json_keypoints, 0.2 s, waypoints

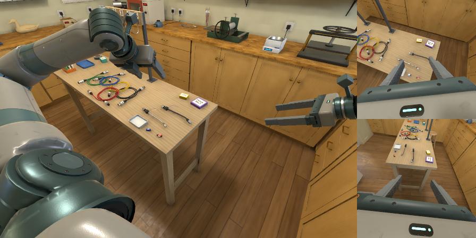R 692 62 1041, 5 80 -60, 100 -6 0, 100. L 490 499 1138, 63 24 -74, 45 -89 10, 86. Camera 120 56 1423, 57 47 -67, 64 -77 0
{"right": {"points": [686.0, -33.4, 1113.0, 631.8, 66.0, 1040.9, 751.6, 58.5, 1040.5]}, "left": {"points": [414.7, 470.7, 1226.5, 513.9, 452.2, 1142.7, 466.4, 546.2, 1132.5]}}

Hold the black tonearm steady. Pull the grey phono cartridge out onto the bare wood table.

{"right": {"points": [675.1, 26.4, 1080.7, 629.2, 128.4, 1009.7, 740.7, 116.6, 1009.3]}, "left": {"points": [468.9, 471.2, 1181.1, 562.1, 473.8, 1091.4, 502.4, 549.7, 1083.9]}}
